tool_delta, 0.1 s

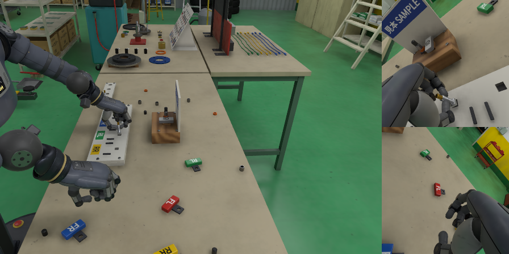R -195 496 472, 5 100 2, 87 -6 48, 14, tips 17 27 107, 18 67 108, 6 44 74, -10 40 67, -21 39 60. L -244 573 900, 6 100 3, -96 6 -29, 0, tips 18 -34 106, 19 -54 109, 7 -45 63, -10 -43 56, -22 -42 51. Base. Camera 621, 2 52 85, 100 -3 0

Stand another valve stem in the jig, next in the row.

R500500500500500500501t500500500i500500500m500500500r500500500l500500500 L500500503500500500499t500494498i501507496m500501500r500501500l500500500 B500500500
